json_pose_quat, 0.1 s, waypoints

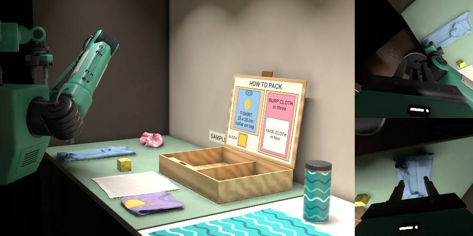R 555 0 85, 19 -20 -96, 70 71 -1, 54. L 546 128 338, 0 0 -100, -1 -100 0, 40. Base. Camera -1210 -982 493, 95 26 -15, 27 -96 0
{"right": {"position": [0.555, 0.000, 0.085], "rotation": [0.129, 0.376, 0.916, -0.057], "gripper": 0.054}, "left": {"position": [0.546, 0.128, 0.338], "rotation": [0.002, 1.000, -0.005, -0.002], "gripper": 0.040}, "base": [0.000, 0.000, 0.000]}

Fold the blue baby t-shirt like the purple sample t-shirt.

{"right": {"position": [0.544, 0.010, 0.060], "rotation": [0.122, 0.375, 0.918, -0.052]}, "left": {"rotation": [-0.001, 1.000, 0.002, -0.001]}, "base": [0.000, 0.000, 0.001]}
